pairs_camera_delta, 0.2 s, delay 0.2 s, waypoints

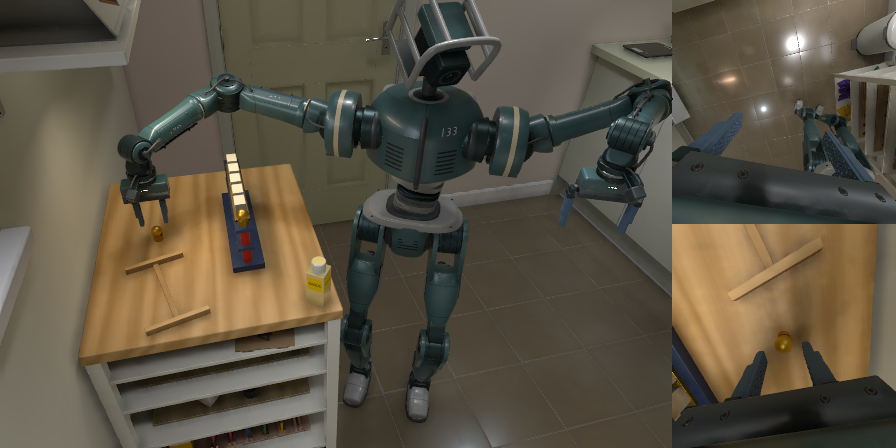R -481 -12 1309, -1 79 61, -96 15 -22, 49. L 550 -1 1064, -2 79 61, -98 -14 15, 110. Base. Camera 1845, 2 -79 -61

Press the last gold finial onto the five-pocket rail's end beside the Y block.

R: position x=+0 y=+13 z=+10 rotation rx=-0.3 ry=-0.1 rz=+0.3 grip=-7 | base forward=+0 left=+0 turn_left=+0.0
